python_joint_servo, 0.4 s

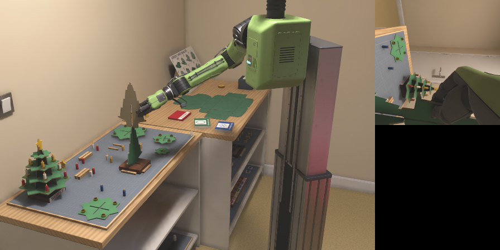R joints -27 60 107 -5 -7, 476 -401 293, 74 -40 -54, 54 83 14, 0, tips 14 42 124, 24 53 125, 6 55 125, -10 43 56. Torso joints 922. Base. Camera 739 1328 949, -25 -89 -38, -96 27 -1
arm.servo_j([-0.471, 1.044, 1.864, -0.080, -0.121])
arm.gripper.move(0.000)
arm.move_thumb(0.014, 0.042, 0.124)
arm.move_index(0.024, 0.053, 0.125)
arm.move_middle(0.006, 0.055, 0.125)
arm.move_ring(-0.010, 0.043, 0.056)
torso.move(0.922)
base.move(0.000, 0.000, 0.000)

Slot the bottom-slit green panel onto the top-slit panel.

arm.servo_j([-0.473, 1.053, 1.868, -0.083, -0.113])
arm.move_thumb(0.022, 0.086, 0.096)
arm.move_index(0.017, 0.026, 0.109)
arm.move_middle(0.005, 0.032, 0.110)
torso.move(0.909)
